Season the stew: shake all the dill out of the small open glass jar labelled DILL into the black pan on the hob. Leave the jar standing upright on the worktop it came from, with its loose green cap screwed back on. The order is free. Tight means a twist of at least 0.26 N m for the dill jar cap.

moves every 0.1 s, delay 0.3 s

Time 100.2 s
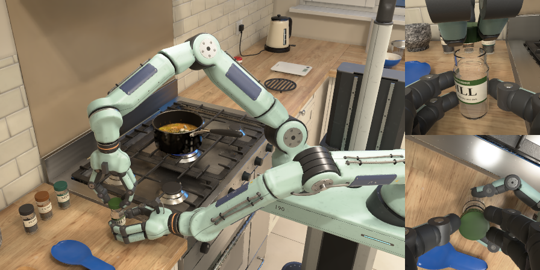C529 R433695506500600500599500484031t500473676i515523677m485529678e499599560 L436717505407521529530500595036t500530676i515472678m485472678e573651478

R500500500
hold
hold
hold
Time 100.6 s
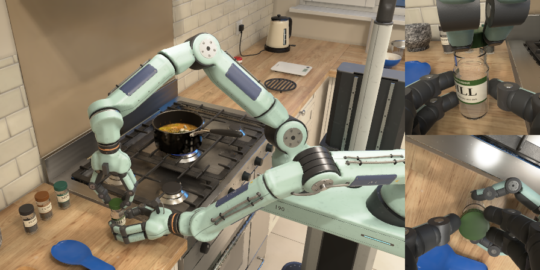C529 R434697507500600500599500484031t500473676i515523677m485529678e499599560 L436717505407521529530500596036t500530676i515472678m485472678e573651478

R500501500
R500503500
R500505500
R501506500
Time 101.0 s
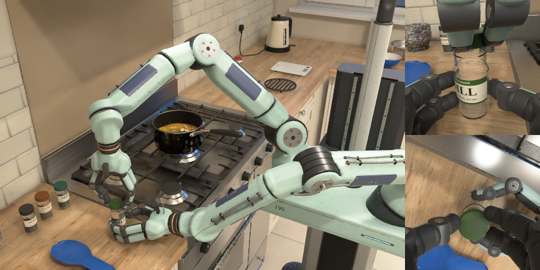C529 R434697507500600500599500484031t500473676i515523677m485529678e499599560 L436717505407521529530500596036t500530676i515472678m485472678e573651478

R501506500
R500506500
R500506500
R500505500
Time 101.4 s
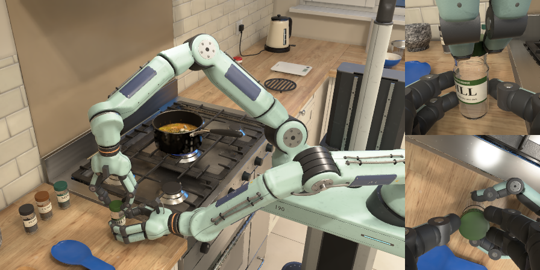C529 R434699507500600500599500484031t500473676i515523677m485529678e498599560 L436717505407521529530500596036t500530676i515472678m485472678e573651478

R500505500t500526490i500481493m500475491
R500500500
hold
hold
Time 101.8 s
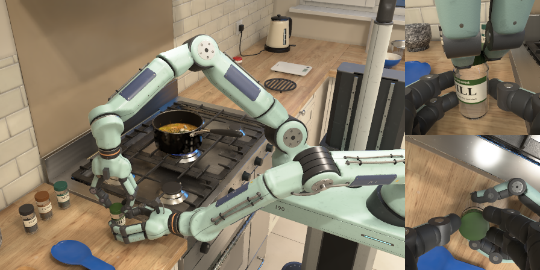C529 R434701507499600500599501484030t500473676i515522677m485530678e497600560 L436717505407521529530500596036t500530676i515471678m485471678e573651478

hold
hold
hold
R500500500499505500500
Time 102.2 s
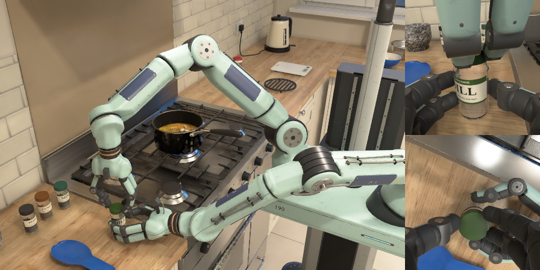C529 R434701507499600500599501484030t500473676i515522677m485530678e498600560 L436717505407521529530500596036t500529676i515471678m485471678e573651478

R501501500499516500500
R501501500500525500500 Lt500473490i500523492m500523492
R502501499500529500500
R501501499500530500500
